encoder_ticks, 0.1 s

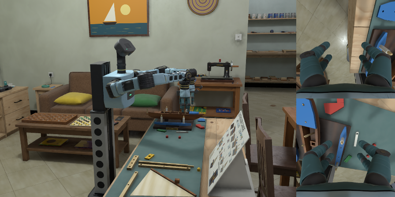R joints 110 31 -103 87 107 -88 129, 515 -124 158, 1 1 -100, 24 -97 -1, 61, tips 19 -39 131, 19 38 131, -19 39 131, -19 -39 131. L joints 95 48 -89 89 -87 95 -49, 523 248 119, -1 0 -100, 0 -100 0, 74, tips 19 45 131, 19 -45 131, -19 -45 131, -19 45 131. Torso joints 610. Base. Camera 694 -2080 687, -21 95 -23, 98 21 -2
3300,2404,876,3035,3266,1049,3520,61,19,-39,131,19,38,131,-19,39,131,-19,-39,131,3124,2598,1037,3055,1061,3129,1485,74,19,45,131,19,-45,131,-19,-45,131,-19,45,131,610,0,0,2048

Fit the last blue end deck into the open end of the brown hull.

3321,2592,869,3166,3241,1021,3327,61,19,-39,131,19,39,131,-19,39,131,-19,-39,131,3099,2413,1028,2894,1042,3094,1506,74,19,45,132,19,-45,131,-19,-45,131,-19,45,131,610,0,0,2048
